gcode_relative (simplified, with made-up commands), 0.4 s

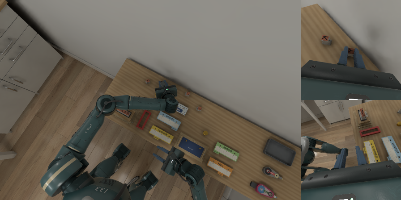R 361 -8 127, -20 74 -65, 97 26 0, 29. L 654 226 31, 44 62 -64, 81 -58 0, 18. Base. Camera 379 63 1014, 15 14 -98, 69 -72 0

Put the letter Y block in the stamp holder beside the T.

T2 G91 G1 X-23.0 Y7.9 Z57.3 A-0.4 B0.1 C-16.3 S9.8
